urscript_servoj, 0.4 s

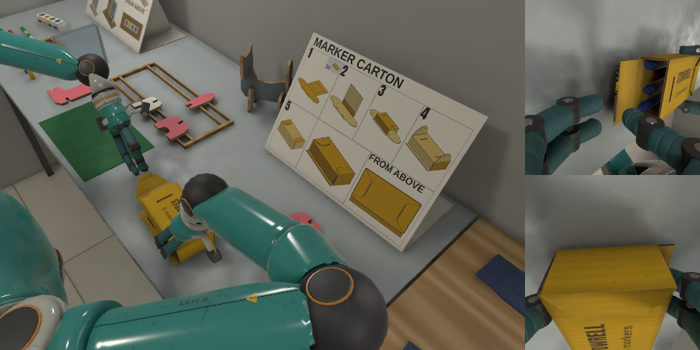R joints 130 75 -98 136 -87 45 94, 389 -55 30, 3 45 -89, -99 11 2, 80, tips 0 -52 145, 12 46 147, -12 46 147. L joints 92 98 -66 123 -45 51 -66, 416 164 55, -8 -70 -71, -9 -70 71, 16, tips 0 17 145, 12 -16 146, -12 -16 146. Torso joints 305. Base. Camera 158 -535 712, 47 52 -71, 74 -68 -1
servoj([2.2726, 1.3055, -1.7120, 2.3746, -1.5221, 0.7801, 1.6383]) # right
rq_move(93) # right
set_thumb([0.000, -0.052, 0.145]) # right
set_index([0.012, 0.046, 0.147]) # right
set_middle([-0.012, 0.046, 0.147]) # right
servoj([1.6131, 1.7055, -1.1578, 2.1525, -0.7938, 0.8862, -1.1592]) # left
rq_move(223) # left
set_thumb([0.000, 0.017, 0.145]) # left
set_index([0.012, -0.016, 0.146]) # left
set_middle([-0.012, -0.016, 0.146]) # left
set_torso([0.305])
set_base([0.000, 0.000, 0.0000])

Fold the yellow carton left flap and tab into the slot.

servoj([2.2725, 1.3065, -1.7119, 2.3749, -1.5217, 0.7793, 1.6376]) # right
rq_move(123) # right
set_thumb([0.000, -0.036, 0.145]) # right
set_index([0.012, 0.031, 0.146]) # right
set_middle([-0.012, 0.033, 0.146]) # right
servoj([1.6256, 1.6567, -1.1707, 2.1779, -0.8806, 0.8612, -1.0665]) # left
rq_move(222) # left
set_base([0.000, 0.000, -0.0001])
